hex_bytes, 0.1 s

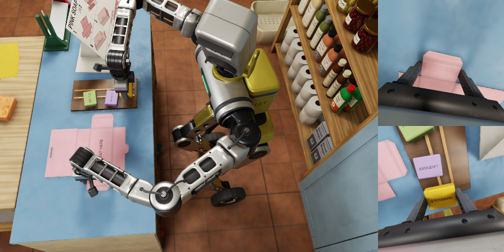R -218 1045 704, -1 99 12, -4 -12 99, 63. L -295 1109 347, 0 100 0, -100 0 -7, 85. Base. Camera 1121, 3 89 46, 100 -3 0

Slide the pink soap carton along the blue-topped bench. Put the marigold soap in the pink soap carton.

8008008008008008007ED8037097F8800800800445800800800
